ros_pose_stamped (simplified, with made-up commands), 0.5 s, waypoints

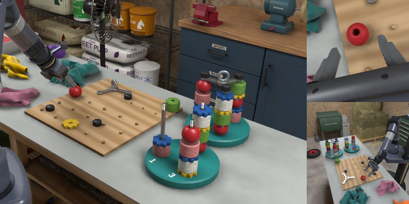R 426 453 91, 56 23 -80, 38 -92 0, 67. Base. Camera 49 -909 719, 43 78 -45, 88 -47 4
pose: {position: {x: 0.4256, y: 0.4534, z: 0.0913}, orientation: {x: -0.930, y: -0.184, z: -0.312, w: 0.062}}
gripper: {position: 0.0673}
base: {forward: 0.0000, left: 0.0000, turn_left: 0.000}

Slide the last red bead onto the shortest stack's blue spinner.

pose: {position: {x: 0.4627, y: 0.4680, z: 0.0376}, orientation: {x: -0.930, y: -0.184, z: -0.311, w: 0.061}}
base: {forward: -0.0001, left: 0.0001, turn_left: 0.000}
